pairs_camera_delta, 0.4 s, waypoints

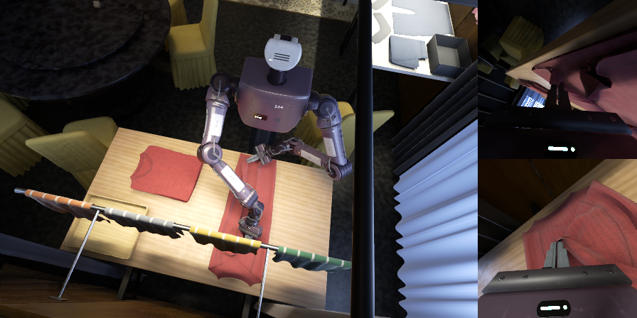R 39 433 1378, -20 97 16, -80 -25 55, 2. L 59 8 1603, -82 37 44, 39 92 -5, 3. Base. Camera 2265, 4 -45 -89

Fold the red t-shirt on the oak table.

R: position x=+4 y=+6 z=+13 rotation rx=+0.2 ry=-0.3 rz=-0.1 grip=-2 | L: position x=+2 y=+3 z=+4 rotation rx=+0.0 ry=+0.1 rz=+0.0 grip=+2 | base forward=+0 left=+0 turn_left=+0.0
